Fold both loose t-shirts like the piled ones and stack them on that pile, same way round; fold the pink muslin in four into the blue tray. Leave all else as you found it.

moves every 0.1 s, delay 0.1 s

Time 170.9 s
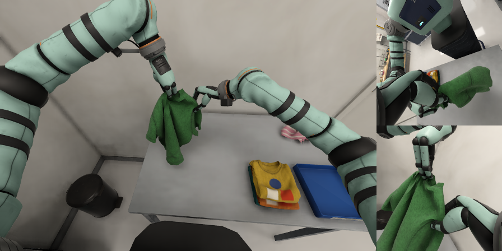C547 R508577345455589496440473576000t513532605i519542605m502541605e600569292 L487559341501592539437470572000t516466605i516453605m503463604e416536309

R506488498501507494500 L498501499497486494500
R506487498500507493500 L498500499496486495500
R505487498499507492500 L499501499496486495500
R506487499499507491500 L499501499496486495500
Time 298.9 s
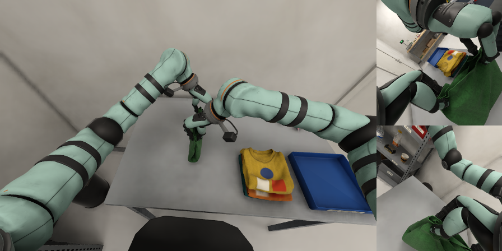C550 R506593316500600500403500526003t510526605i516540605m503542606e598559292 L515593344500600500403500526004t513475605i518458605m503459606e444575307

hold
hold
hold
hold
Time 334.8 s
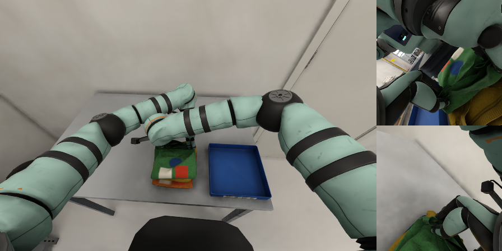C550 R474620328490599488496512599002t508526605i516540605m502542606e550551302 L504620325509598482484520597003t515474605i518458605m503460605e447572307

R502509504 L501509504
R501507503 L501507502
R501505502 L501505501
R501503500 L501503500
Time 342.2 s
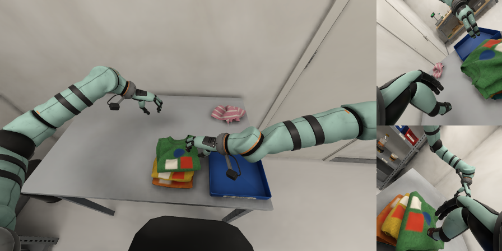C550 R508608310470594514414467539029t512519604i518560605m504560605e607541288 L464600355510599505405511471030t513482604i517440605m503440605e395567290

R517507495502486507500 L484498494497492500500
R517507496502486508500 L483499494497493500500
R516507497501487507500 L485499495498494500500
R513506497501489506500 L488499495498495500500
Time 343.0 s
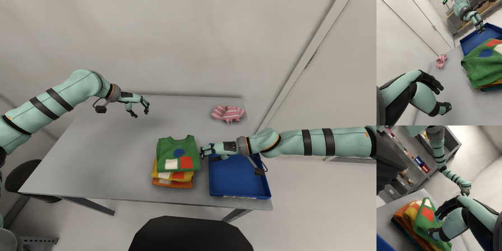C550 R520614308450587504414450507029t512519604i518560605m504560605e618550278 L452600351509600500412508454030t513482604i517440605m503440605e386564282

hold
hold
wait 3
R499499499
hold
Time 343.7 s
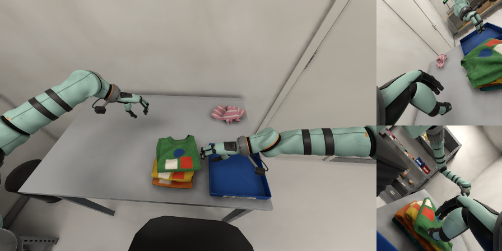C550 R520614308450587503414450506029t512519604i518560605m504560605e618550278 L452600351509600500412508453030t513482604i517440605m503440605e386564282

hold
hold
R500503499501499505500t500494500i500506500m500506500
R500508498501498509500t500492500i500508500m500508500
R499512498500496512500
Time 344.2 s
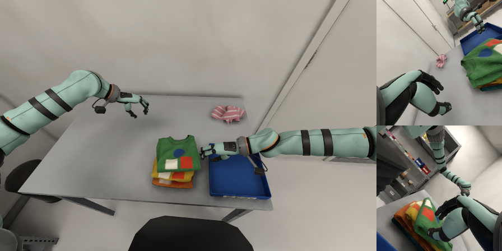C550 R520615308448585503415448506031t512518604i518561605m504561605e618553278 L452600351509600500412508453030t513482604i517440605m503440605e386564282

R498515498500496514500
R495516498501497513500
R492515498501498510500
R489513499
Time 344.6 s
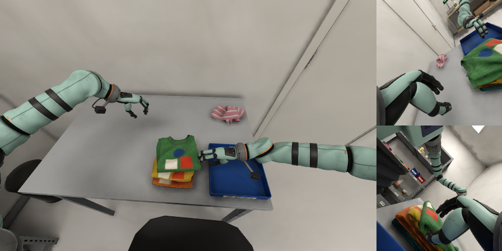C550 R518621307432574500426433501044t512511604i518568605m504568605e617569274 L452600351509600500412508453030t513482604i517440605m503440605e386564282

R487511499
R486507499
R487503499500500500500
R490500499
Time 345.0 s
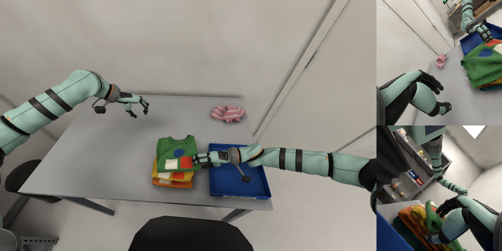C550 R512626307429571500429429500044t512511604i518568605m504568605e612576276 L452600351509600500412508453030t513482604i517440605m503440605e386564282

R493499500
hold
hold
hold
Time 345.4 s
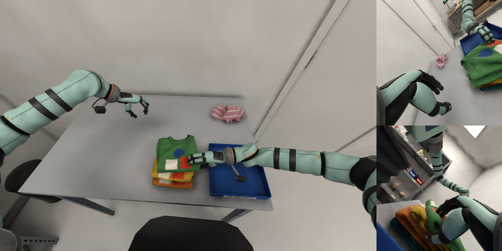C550 R509627307429571500429429500044t512511604i518568605m504568605e610577277 L452600351509600500412508453030t513482604i517440605m503440605e386564282

hold
R501499499500500506500t501504500i500497500m500497500
R501499499500500511500t501506500i500495500m500495500
R501498499501501511500m500495500
R501498499500501508500t500505500i500495500m500495500
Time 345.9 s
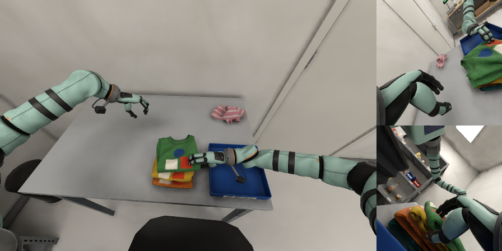C550 R509626307424565499435424500039t513513605i518565605m504565605e610581275 L452600351509600500412508453030t513482604i517440605m503440605e386564282

R500498499500500505500t500504500i500495500m500495500
R500497499t500504500m500495500
Rt500504500i500496500m500495500
R501498499500500501500t500504500i500496500m500495500
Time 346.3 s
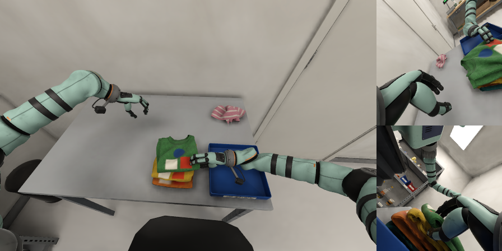C550 R509626307419558500442419500028t513518605i518560605m504559605e609585273 L452600351509600500412508453030t513482604i517440605m503440605e386564282

R501497499t500504500i500496500m500495500
Rt500505500i500495500m500495500
R501498499t500505500i500495500m500495500
R502498499t500505500i500495500m500495500
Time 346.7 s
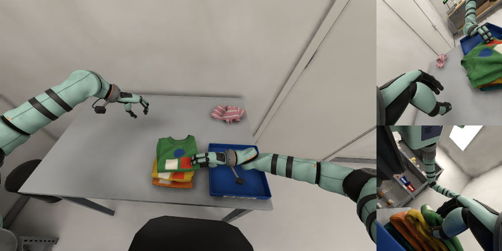C550 R509625307418557500443418500019t513523605i518555605m504553605e609585273 L452600351509600500412508453030t513482604i517440605m503440605e386564282

Rt500505500i500495500m500494500
R501498499t500506500i500495500m500494500
R501498499t500506500i500494500m500494500
R501498499t500507499i500493499m500493499
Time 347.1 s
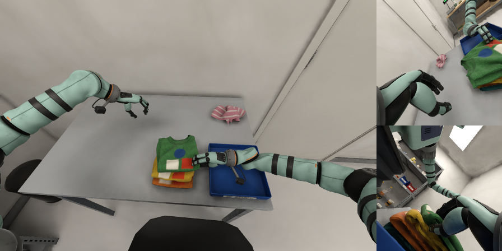C550 R509625307418557500443418500010t513527605i518550606m504548606e610584272 L452600351509600500412508453030t513482604i517440605m503440605e386564282

Rt500504499i500492499m500492498
Ri500492499m500491498
Ri499492498m500496498
Rt500508498i499494498m500496498
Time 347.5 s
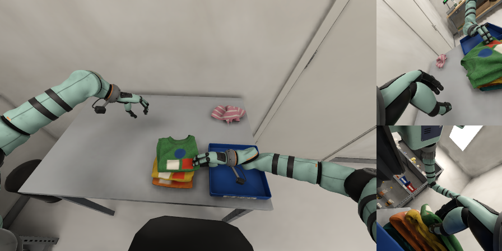C550 R509625307418558500442418500008t513525606i519546607m503544607e610584272 L452600351509600500412508453030t513482604i517440605m503440605e386564282

Rt501514497i499494498m501494497
Rt502519495i499492497m501493497
Rt502522494i499491496m501492496
Ri499490496
hold
R500496498m500491495
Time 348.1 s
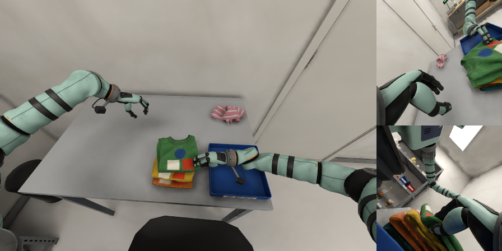C550 R509625307418558500442418500006t512525606i519542605m504544607e610584272 L452600351509600500412508453030t513482604i517440605m503440605e386564282

R500493497t502522493
R499492495
R498492494m501491496
R497494493
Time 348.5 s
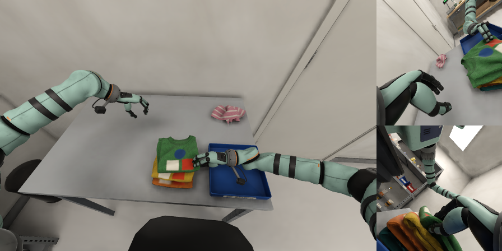C550 R509623306418558500442418500006t512525606i519542605m503543607e611583272 L452600351509600500412508453030t513482604i517440605m503440605e386564282

R496496492
R496498492500501501500i498490496
R495499491500502501500
R494499490500502500500
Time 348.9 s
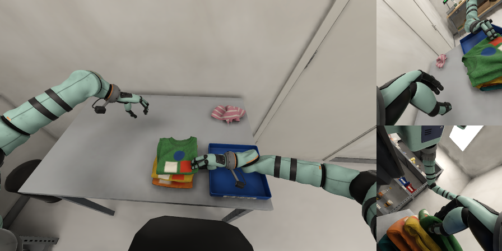C550 R507622303418557501443418501006t512525606i519542605m504543607e611584271 L452600351509600500412508453030t513482604i517440605m503440605e386564282

R494498489500502500500
R494498489500503500500
R494498490
R496499492500502500500
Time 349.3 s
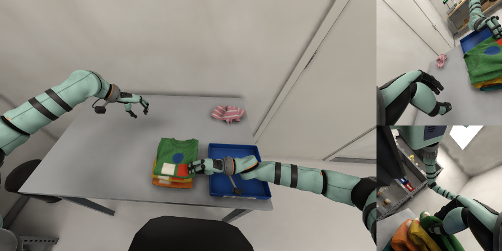C550 R504622299418557504443418503006t512525606i520542605m504543607e612587268 L452600351509600500412508453030t513482604i517440605m503440605e386564282

R497499495
R498499497
hold
hold
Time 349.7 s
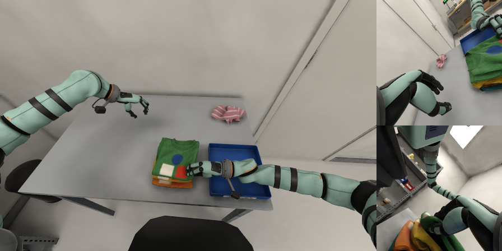C550 R503622298418558505443418504006t512525606i520542605m504543607e612588267 L452600351509600500412508453030t513482604i517440605m503440605e386564282

hold
R501499499500498501500
R502500499500495500500
R502501500501494500500
R502501501500494500500
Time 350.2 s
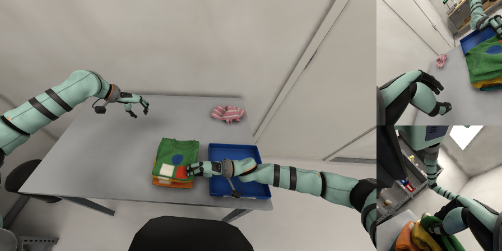C550 R503622298418557502443418502006t512525606i520542605m504543607e611587268 L452600351509600500412508453030t513482604i517440605m503440605e386564282

R502501500500494500500
R502501500500494500500
R501500500500496500500
hold
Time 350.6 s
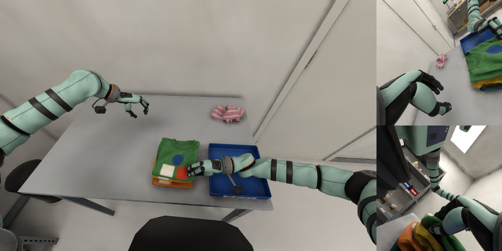C550 R504623298418557495443418497006t513525606i520542605m504543607e609585272 L452600351509600500412508453030t513482604i517440605m503440605e386564282

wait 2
Ri497491496
R501498499t501515496i498497499m499498497
Rt500504498i499508501m499508498
R500498499t500497499i500514500m500512500
